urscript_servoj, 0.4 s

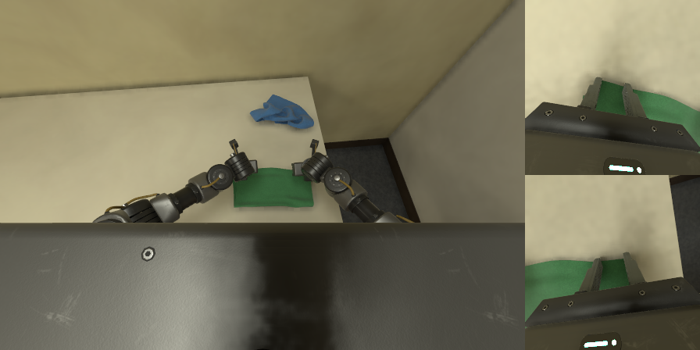R joints 10 15 -38 83 -8 -61 43, 497 -160 187, 42 3 -91, 9 -100 0, 39. L joints 21 10 -58 76 -1 -67 64, 500 76 187, 42 3 -91, 9 -100 0, 39. Torso joints 943. Base. Head 0 66. Camera 110 0 995, 41 0 -91, 0 -100 0
servoj([0.1791, 0.2552, -0.6571, 1.4508, -0.1424, -1.0706, 0.7427]) # right
rq_move(166) # right
servoj([0.3584, 0.1671, -1.0155, 1.3182, -0.0159, -1.1637, 1.1171]) # left
rq_move(166) # left
set_torso([0.943])
set_base([0.000, 0.000, 0.0000])
set_head([-0.0004, 1.1511])

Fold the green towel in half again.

servoj([0.1918, 0.2595, -0.6860, 1.4151, -0.1370, -1.0398, 0.7638]) # right
servoj([0.3607, 0.1591, -1.0260, 1.2777, -0.0063, -1.1311, 1.1178]) # left
set_base([0.000, 0.000, -0.0001])
set_head([0.0015, 1.1497])
